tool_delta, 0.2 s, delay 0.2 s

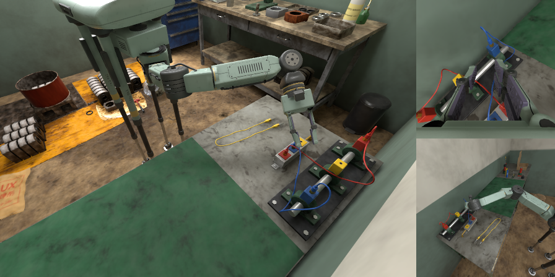R 287 442 383, 17 59 -79, -93 36 6, 34. Base. Camera 637, -2 74 67, 100 3 0

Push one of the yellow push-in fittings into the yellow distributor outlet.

R429511436492463536500 B500500500
